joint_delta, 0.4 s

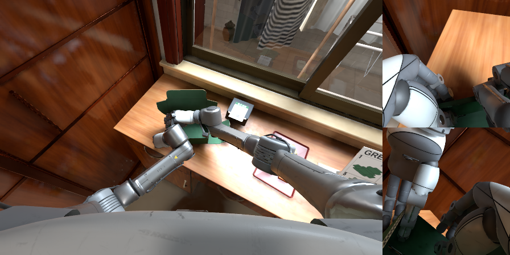R joints 39 8 -65 37 -32 45 51, 589 125 73, 12 57 -81, -5 82 57, 12, tips 16 38 134, 25 66 136, 6 66 136, -11 64 131. L joints 11 9 -45 87 -16 -94 156, 536 142 37, 47 -20 -86, 14 -95 30, 5, tips 17 -41 133, 25 -60 134, 6 -66 134, -11 -65 131. Torso joints 932. Base. Head 2 58. Camera 122 2 816, 53 2 -85, 4 -100 0

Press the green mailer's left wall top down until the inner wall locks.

R501487499466506512484488t500500500i500494499m501496499r500500500 L501501501499501502500495t492473487i497515493m500502499r500504499 T499 B500500500
